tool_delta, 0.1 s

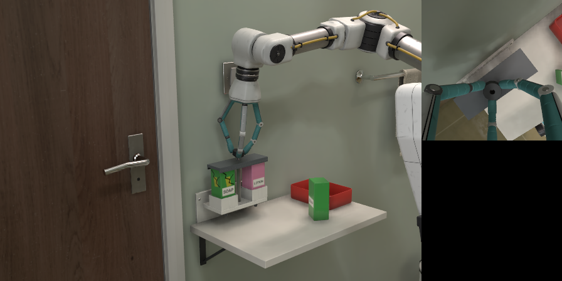R 64 351 1404, -12 98 15, 85 18 -49, 26, tips 0 -18 199, 17 10 199, -17 11 198. Camera 1351, -1 22 98, 100 3 0

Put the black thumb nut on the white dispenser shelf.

R502498475500500502485t500510497i487491495m512492496
